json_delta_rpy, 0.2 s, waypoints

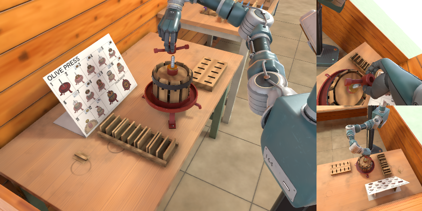R 218 -589 329, 0 0 -100, 55 84 0, 30, tips 14 23 124, 24 67 125, 6 69 125, -10 43 56, -22 42 51. Base. Camera 477 304 838, -17 -73 -67, -98 22 1

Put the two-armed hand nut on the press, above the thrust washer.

{"arm": {"position": {"x": -6.9, "y": -4.0, "z": 1.5}, "rotation": {"roll": 0.1, "pitch": 0.4, "yaw": 0.5}, "grip": 0.16, "thumb": {"thumb_x": 1.9, "thumb_y": 22.9, "thumb_z": -6.8}, "index": {"index_x": -1.2, "index_y": -10.5, "index_z": -2.8}, "middle": {"middle_x": -0.2, "middle_y": -13.0, "middle_z": -5.0}, "ring": {"ring_x": -0.1, "ring_y": 0.3, "ring_z": -0.2}, "little": {"little_x": 0.4, "little_y": 0.0, "little_z": 0.0}}}
